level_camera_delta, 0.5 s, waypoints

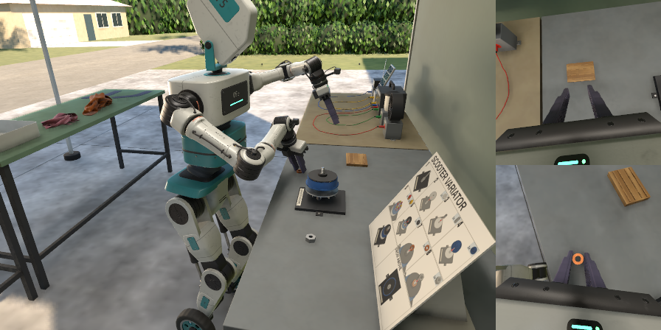R 202 608 1347, 33 88 36, 74 0 -68, 27. L 374 435 1479, 41 91 -8, -19 0 -98, 46. Base. Camera 625, -1 40 92, 100 3 0

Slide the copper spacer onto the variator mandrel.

R505432471498524503473 L500500500 B500500500
